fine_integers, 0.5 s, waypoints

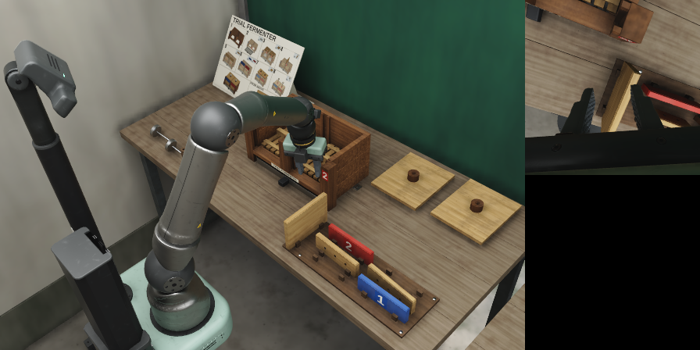R 540 38 198, 13 0 -99, 43 -90 6, 40. Base. Camera -275 -809 1234, 45 60 -66, 74 -66 -9
54042,3845,19800,30276,6927,1991,4041,0,0,0

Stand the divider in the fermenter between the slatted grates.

46677,137,16651,31276,49,2695,4041,0,19,0
